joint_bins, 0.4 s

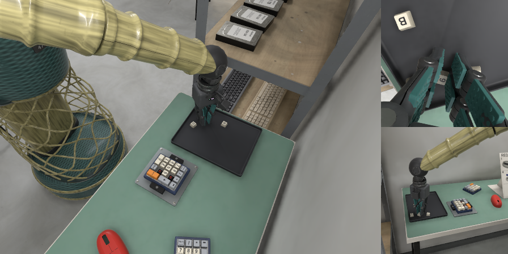R joints 119 8 45 91 125 55 102, 770 57 29, 0 -1 -100, -68 -73 0, 14. Torso joints 541. Camera 905 -425 658, -21 55 -81, 92 39 3

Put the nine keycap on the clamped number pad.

129 128 129 128 128 129 128 0 128
